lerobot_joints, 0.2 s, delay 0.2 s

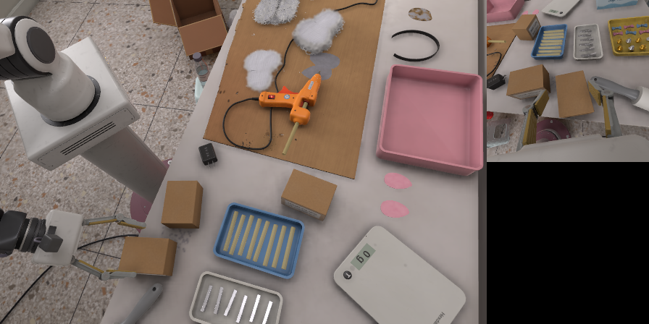R joints 121 39 133 -93 -44 12, -14 -428 92, 56 -41 -72, -60 -80 0, 93. Camera 213 -686 721, 13 41 -90, 83 -54 -13
{"j1.pos": 121.0, "j2.pos": 39.0, "j3.pos": 132.5, "j4.pos": -93.2, "j5.pos": -43.8, "j6.pos": 12.2, "grip.pos": 65}

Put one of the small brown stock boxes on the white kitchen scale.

{"j1.pos": 120.9, "j2.pos": 44.3, "j3.pos": 131.2, "j4.pos": -89.0, "j5.pos": -43.7, "j6.pos": 6.5, "grip.pos": 69}
